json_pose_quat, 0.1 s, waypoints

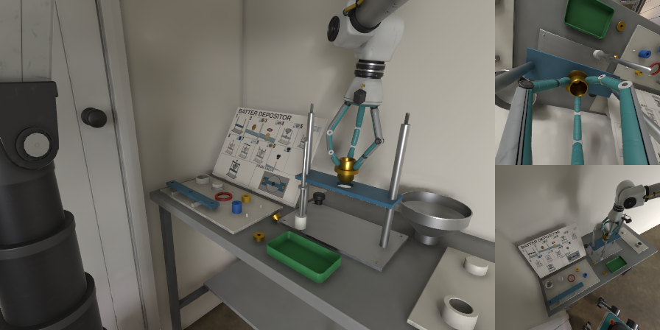R 482 -450 189, 6 10 -99, 57 82 11, 35, tips 0 -23 198, 21 12 199, -21 12 199. Base. Camera -224 -468 402, 88 36 -32, 38 -93 0
{"arm": {"position": [0.482, -0.450, 0.189], "rotation": [0.013, 0.299, 0.953, 0.054], "gripper": 0.035, "thumb": [0.000, -0.023, 0.198], "index": [0.021, 0.012, 0.199], "middle": [-0.021, 0.012, 0.199]}, "base": [0.000, 0.000, 0.000]}

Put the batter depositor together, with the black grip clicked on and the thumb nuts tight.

{"arm": {"position": [0.484, -0.451, 0.179], "rotation": [0.014, 0.299, 0.953, 0.054], "gripper": 0.020, "thumb": [0.000, -0.008, 0.194], "index": [-0.002, 0.000, 0.190], "middle": [0.001, 0.000, 0.191]}}
